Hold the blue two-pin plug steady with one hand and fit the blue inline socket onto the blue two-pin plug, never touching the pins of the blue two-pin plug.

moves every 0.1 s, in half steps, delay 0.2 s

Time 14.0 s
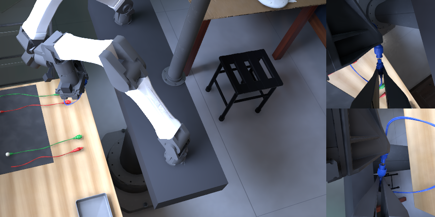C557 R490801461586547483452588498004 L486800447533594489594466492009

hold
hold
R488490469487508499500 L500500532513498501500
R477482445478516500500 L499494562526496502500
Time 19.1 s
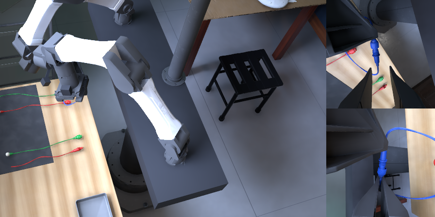C557 R489801458588544485455589492004 L486796440531594488595468492034

R501510494478472520500 L520468399507528507500
R500510493478472520500 L523470399508534509500
R501510494478472520500 L524472398510538508500
R500508493478470520500 L524472401509538506500
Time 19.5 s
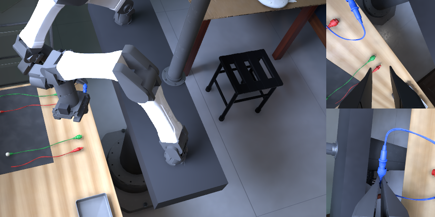C557 R490803457585553493447581474004 L489790419526596488594472479034

R497508492476470521500 L520478420506530505500
R496508491476470521500 L515482444505522504500
R496508491479470522500 L507490468502512503500
R493508490479470522500
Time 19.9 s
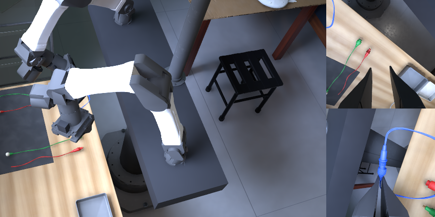C557 R490805457578563501445569452004 L493785402520597488587477457034

R493506490478470520500
R492506488479470519500
R491506487480468521500
R491506487480468521500
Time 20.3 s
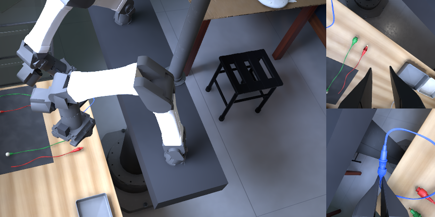C557 R490808455568573507449554433004 L493784399519597488586478454034

R490506485479468519500
R489506484479470519500
R487504482480470521500
R487504482480468521500
